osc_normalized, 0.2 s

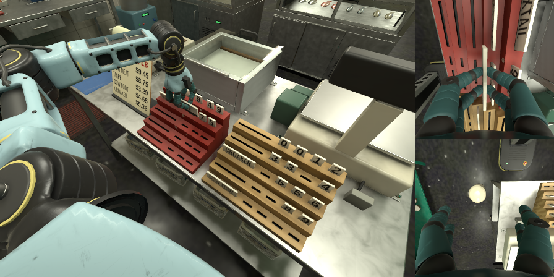R 375 -425 340, 0 0 -100, 0 100 0, 112, tips 19 -66 131, 19 66 131, -19 66 131, -19 -66 131. L 456 433 185, 15 2 -99, 99 0 15, 0, tips 19 8 130, 19 -9 130, -19 -9 130, -19 8 131. Base. Head 39 50. Camera 112 49 600, 50 40 -77, 63 -78 0

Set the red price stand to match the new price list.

[-0.001, 0.002, 0.001, 0.000, 0.000, 0.000, -1.00, 0.000, 0.000, 0.000, 0.000, 0.000, 0.000, 0.000, 0.000, 0.000, 0.000, 0.000, 0.000, -0.053, 0.268, -0.084, 0.006, 0.019, 0.001, 1.00, 0.000, 0.000, 0.000, 0.000, 0.000, 0.000, 0.000, 0.000, 0.000, 0.000, 0.000, 0.000, 0.000, 0.000, 0.000, 0.000, 0.000]
